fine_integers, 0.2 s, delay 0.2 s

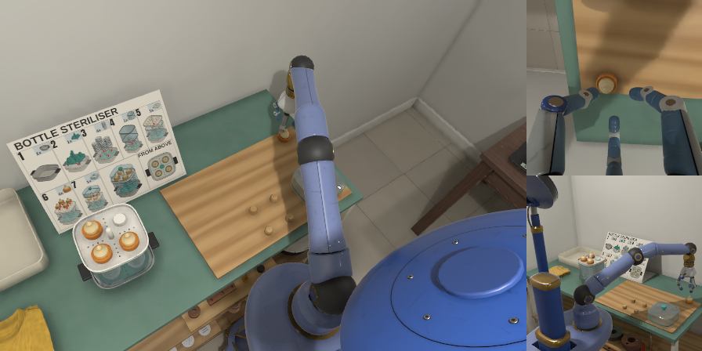R 612 -301 105, 1 0 -100, 42 91 0, 51, tips 0 -34 147, 29 17 146, -29 17 147. Base. Camera 3 408 1111, 38 -42 -82, -57 -81 14
61212,-30077,10460,6826,30615,55,5077,0,-3352,14692,2891,1657,14633,-2889,1659,14656,0,0,0

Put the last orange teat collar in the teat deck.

61251,-29920,10474,6819,30619,38,5124,0,-3350,14696,2854,1667,14655,-2850,1652,14642,104,-2010,-1
